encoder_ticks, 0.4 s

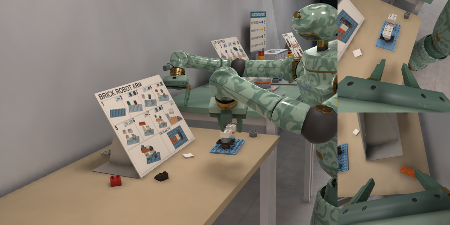R joints 106 44 -70 63 -109 101 -79, 704 -283 885, 19 47 -86, 92 -39 -1, 110. L joints 96 51 -63 104 -99 106 -89, 519 161 886, -17 -55 -82, -94 33 -2, 45. Torso joints 134. Base. Camera 708 1355 1230, 1 -97 -23, -100 0 -5
3251,2544,1253,2762,811,3193,1149,110,3145,2626,1330,3226,918,3255,1033,45,134,0,0,2048

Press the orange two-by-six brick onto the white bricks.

3218,2466,1259,2681,708,3052,1460,110,3146,2627,1327,3222,917,3259,1027,45,134,0,0,2048
